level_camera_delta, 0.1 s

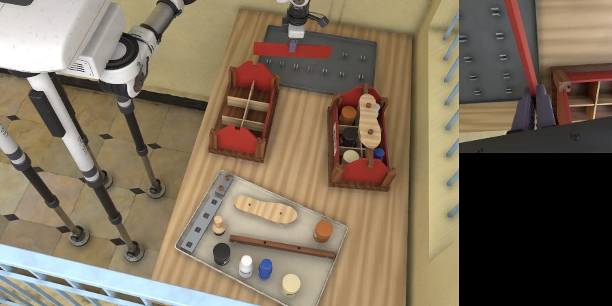R 210 1084 1084, 0 100 0, -7 0 -100, 5. Base. Camera 1279, 0 85 52, 100 0 0

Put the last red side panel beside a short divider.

R454476470500468500495 B500500500
